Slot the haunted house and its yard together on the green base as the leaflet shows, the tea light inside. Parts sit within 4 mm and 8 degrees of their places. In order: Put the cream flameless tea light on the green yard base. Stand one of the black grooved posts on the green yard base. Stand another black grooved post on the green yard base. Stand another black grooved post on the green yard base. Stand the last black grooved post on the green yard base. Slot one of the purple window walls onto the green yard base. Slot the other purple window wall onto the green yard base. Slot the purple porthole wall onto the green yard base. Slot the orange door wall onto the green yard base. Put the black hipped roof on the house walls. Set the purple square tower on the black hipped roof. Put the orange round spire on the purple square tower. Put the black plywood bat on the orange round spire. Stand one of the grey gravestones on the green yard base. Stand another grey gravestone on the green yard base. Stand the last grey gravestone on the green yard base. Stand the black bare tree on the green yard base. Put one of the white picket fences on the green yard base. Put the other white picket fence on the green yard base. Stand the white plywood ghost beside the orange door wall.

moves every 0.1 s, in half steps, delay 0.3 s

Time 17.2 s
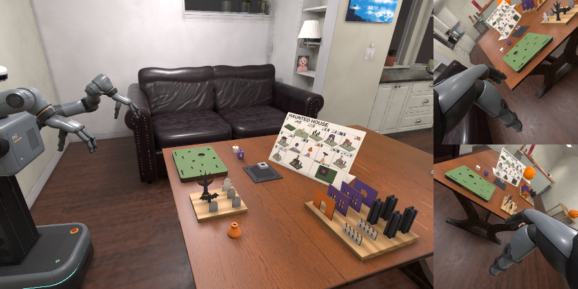C525 R370597451499600501599500513096t517487622i529606624m506607625r482607621e270567404 L371606575501600500401501487096t517513622i529394623m506393625r482393621e291604629

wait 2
Rr501490501
Rr504458495
Rr505437468
Rr503449449
Rr501478455
Rr500497477
Rr500500492
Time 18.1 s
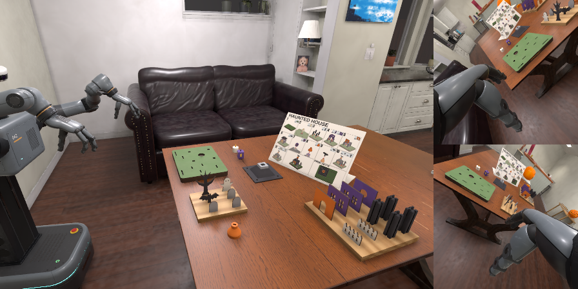C525 R370597451500600501599500513096t517487622i529606624m506607625r486562613e270567404 L371606575501600500401501487096t517513622i529394623m506393625r482393621e291604629

Rr500500497
B504500499
B513500495
B526500489
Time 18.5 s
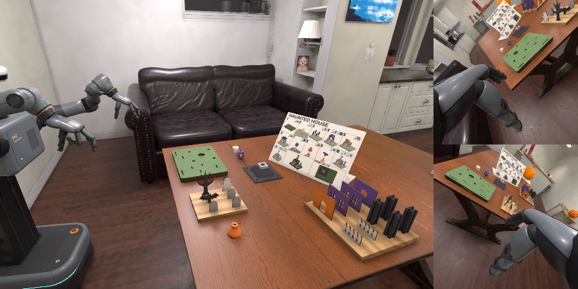C525 R370597451500600501599500513096t517487622i529606624m506607625r487540568e270567404 L371606575501600500401501487096t517513622i529394623m506393625r482393621e291604629

B538499484
B549499480
B556499479
L502500498 B561499477
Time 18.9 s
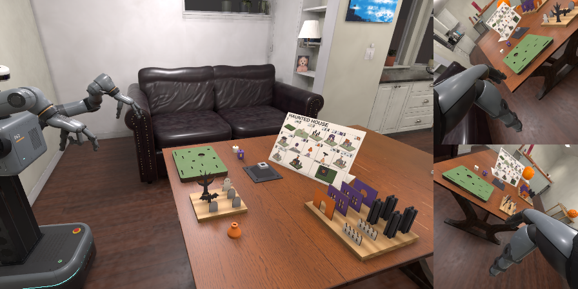C525 R373597449500600501599500512096t517487622i529606624m506607625r487540567e274567404 L376605574501600500401501488096t517513622i529394623m506393625r482393621e298604629

R500500500 B564498475
R500500498 B564498474
B560499477
B553499481
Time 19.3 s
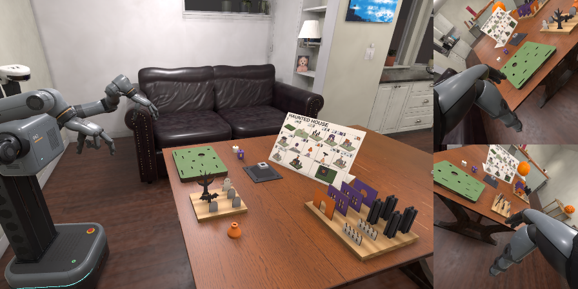C525 R393597443500600501600500506096t517487622i529606624m506607625r487540567e290567404 L403605567501600500400501494096t517513622i529394623m506393625r482393621e328604627

B544499483
R496496504 L494496504 B533499487
B520500493
B509500500
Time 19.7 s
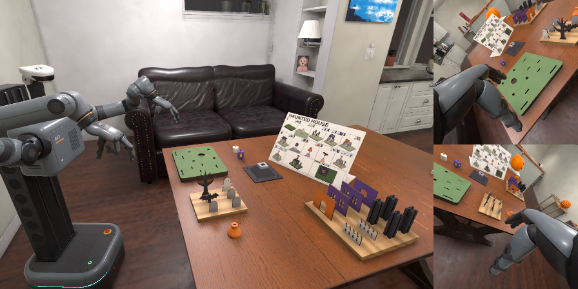C525 R414598434499600501600501499096t517487622i529606623m506607625r487540567e307567403 L433606557500600500400500501096t517513622i529394623m506393625r482393621e362604622

B505500508
B508500520
B514500534
R508504502 L508506502 B520501548
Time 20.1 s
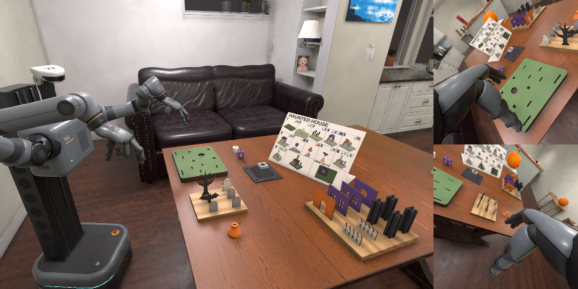C525 R421598431499600501600501496096t517487622i529606623m506607625r487540567e314567403 L444606553500600500400500504096t517513622i529394623m506393625r482393621e374604620

B525501559
L500502506 B529502567
R500498504 B531502572
B532502576
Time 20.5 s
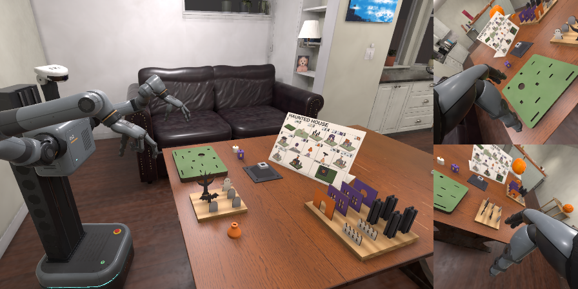C525 R433597442500600501600500505096t517487622i529606623m506607625r487540567e330567405 L445605566501600500400501495096t517513622i529394623m506393625r482393621e370604627

B533502577
R500500502 B533503576
B531502572
B528502564
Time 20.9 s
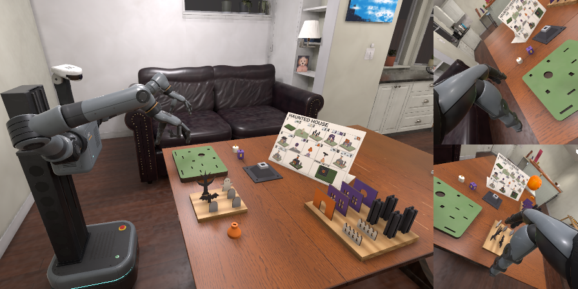C525 R459597473499600501597500525096t517487622i529606623m506607625r487540567e366566415 L445606597501600500403501474096t517513622i529394623m506393625r482393621e359604641

B524502554
B519501545
R498500496 L500498498 B514501530
B508501517
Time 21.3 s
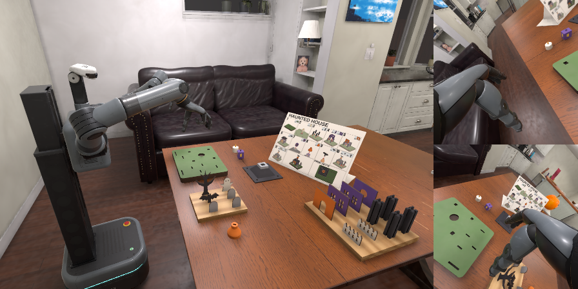C525 R478597510499600500589501545096t517487622i529606623m506607625r487540567e399566433 L438606628501600500411500455096t517513622i529394623m506393625r482393621e344604652

R498498492 L500496494
R498498494
hold
hold
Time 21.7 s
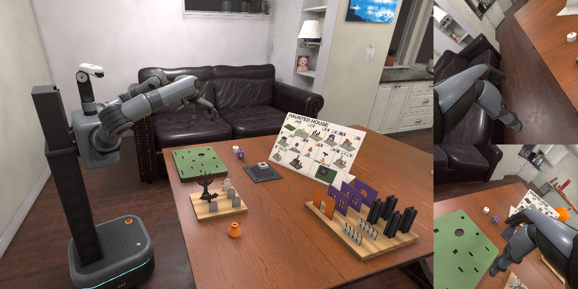C525 R484597529499600500584501554096t517487622i529606623m506607625r487540567e414567444 L432606642501600500416501445096t517513622i529394623m506393625r482393621e337604656

hold
hold
hold
B500500500
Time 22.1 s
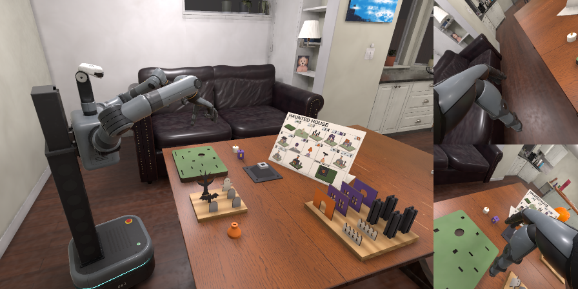C525 R484597528499600501584500554096t517487622i529606623m506607625r487540567e414567444 L432605641501600500416501446096t517513622i529394623m506393625r482393621e337604656

R500500502
R500498506504504502500
R501494512512508503500
R503490520518512505500
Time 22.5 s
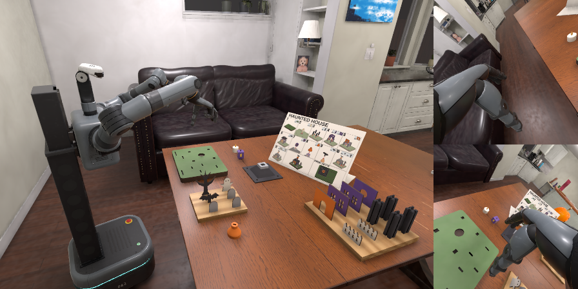C525 R484597528499600501584500554096t517487622i529606623m506607625r487540567e414567444 L432605641501600500416501446096t517513622i529394623m506393625r482393621e337604656

R503486528524516507500
R504482536530520509500
R506476542538524512500
R508470546543528514500
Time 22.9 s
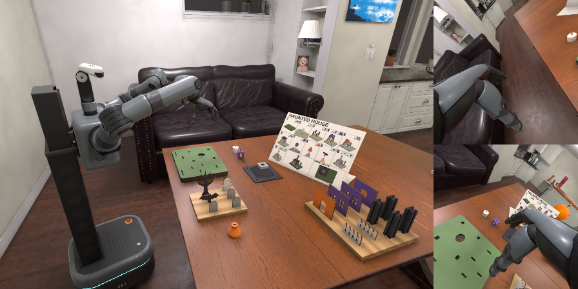C525 R484596531497600508587498550096t517487622i529606623m506607625r487540567e414567444 L432606641501600500416501446096t517513622i529394623m506393625r482393621e337604656

R510464548549530518500
R514456553557534523500
R518450553561536527500
R520444551565538531500
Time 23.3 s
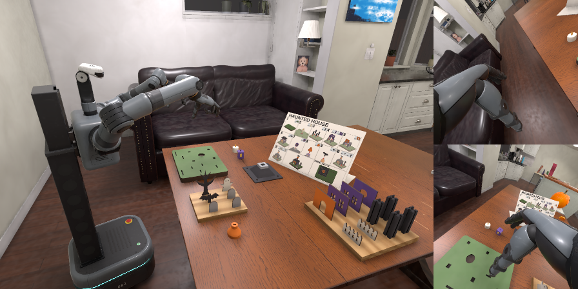C525 R486591541493594535594495533096t517487622i529606623m506607625r487540567e414565446 L432606642501600500416501446096t517513622i529394623m506393625r482393621e337604656

R524438547570538535500e508502506
R528432541576540539500e510502506
R535428534580540546500e508498508
R539426524582538550500e507496512
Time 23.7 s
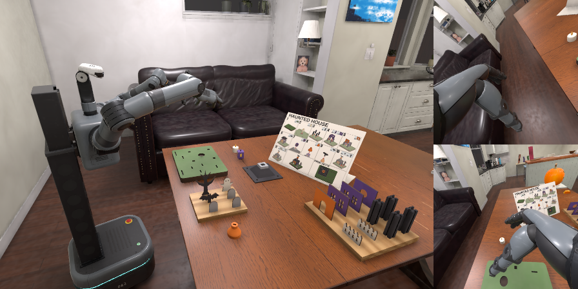C525 R489579553491567573600507506096t517487622i529606623m506607625r487540567e414564448 L432606642501600500416501446096t517513622i529394623m506393625r482393621e337604656

R543428514584536552500e507496512
R548430504588534554500e507496512
R550436494590532556500e507496514
R553446484592530556500e509498514
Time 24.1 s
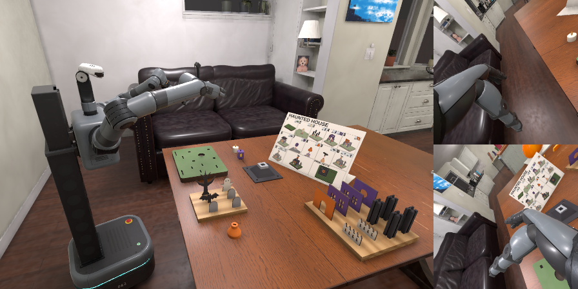C525 R497562561503515599591540491096t517487622i529606623m506607625r487540567e416563450 L432606641501600500416501446096t517513622i529394623m506393625r482393621e337604656

R553452474594528556500
R556462466594524554500
R554474462592520552500
R552484458592518550500e509500516
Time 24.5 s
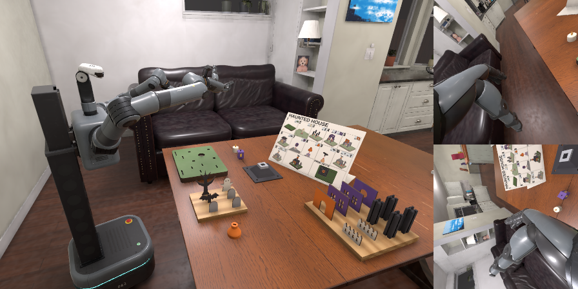C525 R509546560533458585566574511096t517487622i529606623m506607625r487540567e418563453 L432606642501600500416501446096t517513622i529394623m506393625r482393621e337604656

R548494456590518546500e507494518
R544500460586514542500e509496516
R540508460582512538500e509500514
R536514460579512534500e509502512
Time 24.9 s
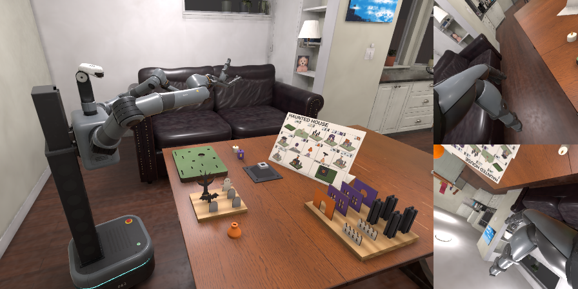C525 R522539550566434537541572556096t517487622i529606623m506607625r487540567e420563456 L432606642501600500416501446096t517513622i529394623m506393625r482393621e337604656

R532518461575512529500e509502512
R528518465569512523500e507502512
R521518471561510519500e507502512
R519520475555508516500e508502508
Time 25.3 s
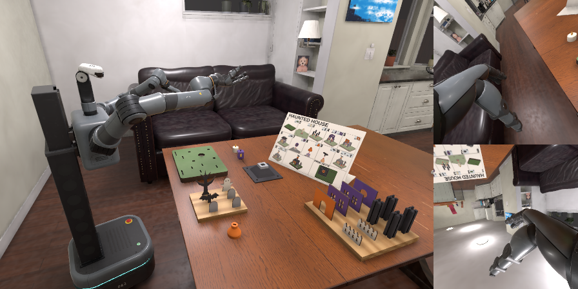C525 R532541539584447490533536587096t517487622i529606623m506607625r487540567e422562459 L432606642501600500416501446096t517513622i529394623m506393625r482393621e337604656

R515518477547508514500e506502506
R513516481540506510500e504502506
R509514484532506507500
R507510488524504505500
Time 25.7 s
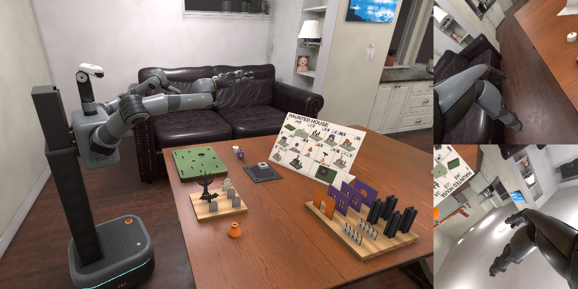C525 R537546531589472464537498593096t517487622i529606623m506607625r487540567e424563462 L432606642501600500416501446096t517513622i529394623m506393625r482393621e337604656

R504506494516502503500
R502502496508502500500
hold
hold
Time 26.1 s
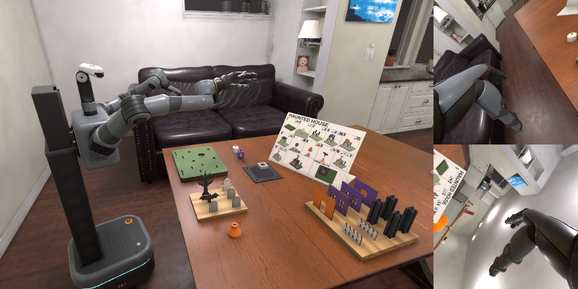C525 R539550528588488455542478588096t517487622i529606623m506607625r487540567e425563463 L432606642501600500416501446096t517513622i529394623m506393625r482393621e337604656

hold
hold
R502506498504490508500t500505501i500496501m500495500
R508512494507478516500t500510502i499490501m500489500
R510516492507472518500t500514502i499489501m500488500
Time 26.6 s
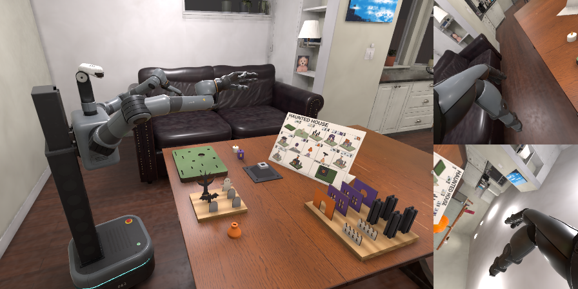C525 R540550527588489453543474587096t517487622i529606623m506607625r487540567e425564463 L432606642501600500416501446096t517513622i529394623m506393625r482393621e337604656

R508520492507472516500t500512501i499488500m500488500
R504528498507472518500t500507500i499489500m500488500
R500534502505472520500i500496500m500495500
R490540506505476522500t500503498i500496500m500495500
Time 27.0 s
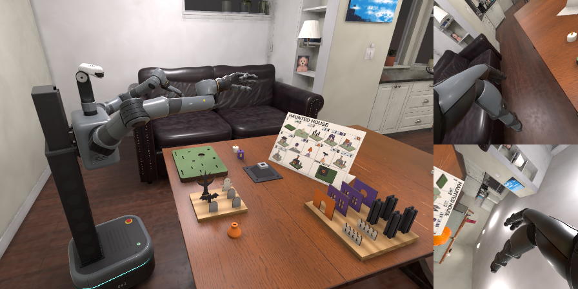C525 R541553527594499465534474591085t517495623i528596625m506597625r487540567e425566458 L432606642501600500416501446096t517513622i529394623m506393625r482393621e337604656

R480546509505482524500t499500500i500497500
R469550513505488526500t500513501i499490500m500490499r500500498
R461552512505494526500t500504500i500499500m500499500r500501500
R454554510505500528500t501510500i500496500m500496500r500500499
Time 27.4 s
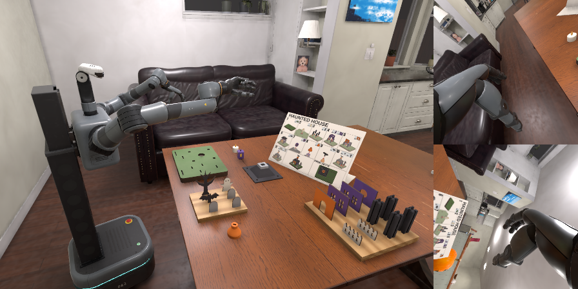C525 R541561528598515484519474595067t517504624i527587625m506587625r487540567e424569453 L432606642501600500416501446096t517513622i529394623m506393625r482393621e337604656

R448554506505504528500t500497499i500504500m500504500r500500501
R444554501505504530500m500503500
R446556498505502530500
R446556494505502530500e491524468
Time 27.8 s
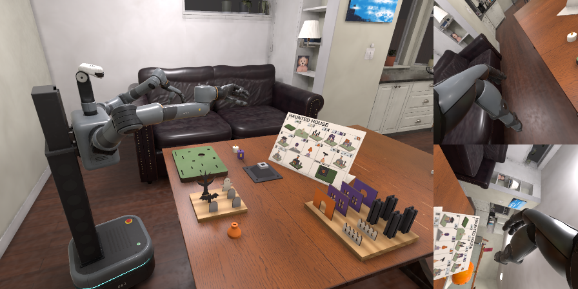C525 R533573531594534491519474595054t517512624i527582625m506582624r487541566e420568449 L432606642501600500416501446096t517513622i529394623m506393625r482393621e337604656

R446556492503502528500
R452558494503498528500
R458560500505496530500
R469560513505498530500e504508498
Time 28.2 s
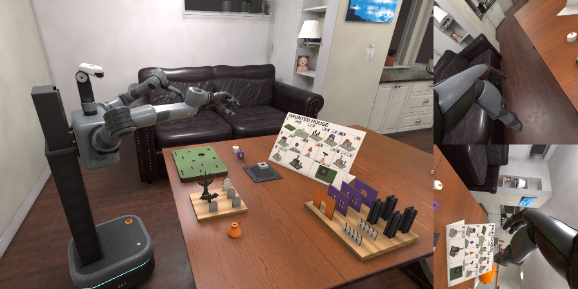C525 R520585530584554491526475593060t517508623i527585625m506585624r487540567e417570443 L432606642501600500416501446096t517513622i529394623m506393625r482393621e337604656

R479562525503502530500e483438527
R492558540503506528500e477394565
R503556558505508528500
R517556571505510526500e515428607
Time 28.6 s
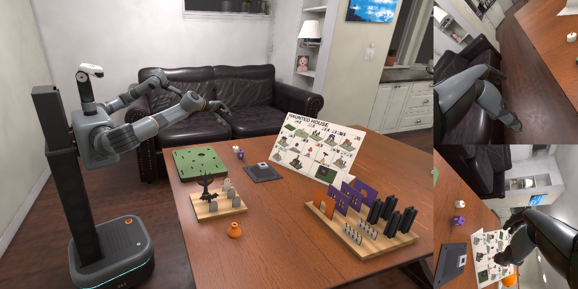C525 R511599531571571495529477593060t517508623i527585625m506585624r487540567e419580438 L432606641501600500416501446096t517513622i529394623m506393625r482393621e337604656

R525552577505514526500e538468598
R528548579507516524500e550498590
R528544579509518522500e552514584
R525536569509516518500e545526568
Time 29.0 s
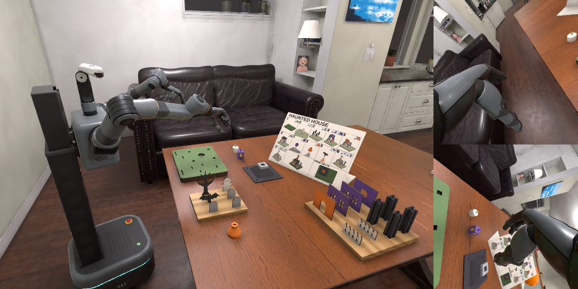C525 R511612542555583493539482590060t517508623i527585625m506585624r487540567e418560456 L432605642501600500416501446096t517513622i529394623m506393625r482393621e337604656

R521528557507514514500e546544542
R520524549506512510500e553566522
R518520535506512508500e548572510
R513510517e526546503
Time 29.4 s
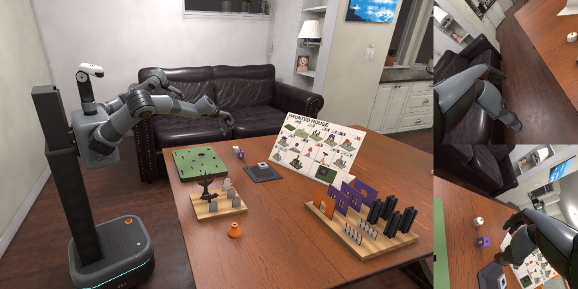C525 R516622558538592491553487584060t517508623i527585625m506585624r487540567e428562474 L432606642501600500416501446096t517513622i529394623m506393625r482393621e337604656

R506500502502502500500e508516498
hold
hold
hold
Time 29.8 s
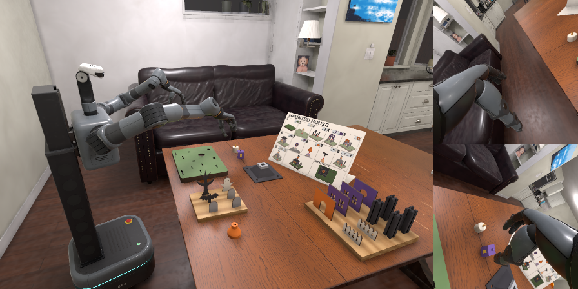C525 R519627566531595491560488579060t517508623i527585625m506585624r487540567e437574478 L432606642501600500416501446096t517513622i529394623m506393625r482393621e337604656

hold
R500498498
R502490492500502498500
R507480478500504498500
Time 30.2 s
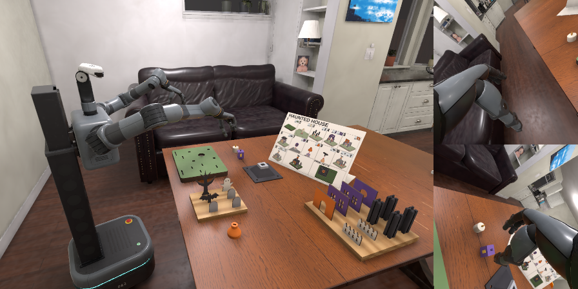C525 R519626566531595491560488579060t517508623i527585625m506585624r487540567e437574478 L432606642501600500416501446096t517513622i529394623m506393625r482393621e337604656

R512468464498506496500
R514454449496510492500e483480473
R515442435496512492500e477476467
R515434423498516492500e474478457
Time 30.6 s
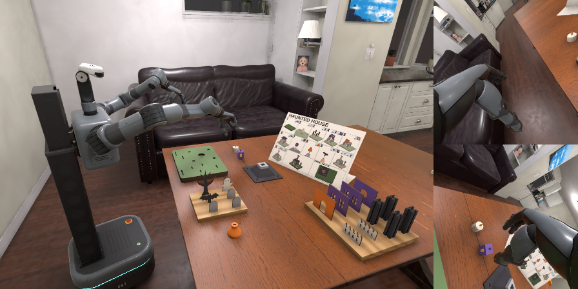C525 R520624564532594491561487578060t517508623i527585625m506585624r487540567e437574476 L432606642501600500416501446096t517513622i529394623m506393625r482393621e337604656

R514434411498518492500e472482451
R510432400500520492500e468486445
R505434394502520494500e467494438
R499442390504522496500e467502434
